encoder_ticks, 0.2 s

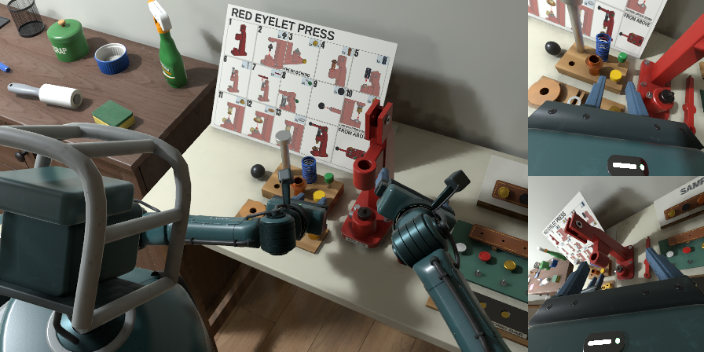R joints 70 48 -68 114 46 -49 -113, 570 -96 1048, 74 48 -47, 30 -86 -41, 100. L joints 44 22 -65 100 -9 -91 -100, 568 127 877, 80 29 -53, 35 -94 1, 36. Torso joints 380. Base. Camera -99 -454 1877, 48 51 -72, 65 -75 -10
2850,2594,1275,3340,2573,1494,758,100,2548,2299,1311,3186,1945,1017,905,36,380,0,0,2048

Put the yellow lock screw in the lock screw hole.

2850,2594,1275,3340,2574,1494,758,100,2548,2293,1310,3119,1948,1077,915,36,380,0,0,2048
